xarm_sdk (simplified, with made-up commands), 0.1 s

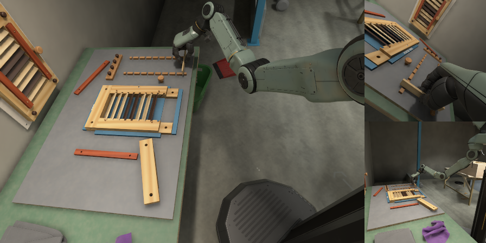R 771 -84 57, 4 4 -100, 71 70 6, 2, tips 20 46 148, 31 67 150, 8 67 150, -13 48 76. Base. Camera 60 408 746, 50 -30 -81, -62 -78 -10
arm.set_servo_cartesian([771.4, -83.6, 56.9, 176.8, 0.2, 134.6])
arm.set_gripper_position(12)
arm.move_thumb(19.7, 46.5, 148.4)
arm.move_index(30.6, 66.8, 149.9)
arm.move_middle(8.3, 67.5, 149.6)
arm.move_ring(-13.3, 48.3, 75.9)
base.move(0.0, 0.0, 0.0)

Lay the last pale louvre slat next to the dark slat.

arm.set_servo_cartesian([758.3, -65.5, 86.4, 173.6, 0.0, 134.6])
arm.set_gripper_position(0)
arm.move_thumb(20.6, 57.2, 145.1)
arm.move_index(29.9, 62.7, 148.4)
arm.move_middle(7.3, 63.4, 147.6)
arm.move_ring(-13.3, 48.3, 73.1)
base.move(-0.2, 0.0, 0.0)
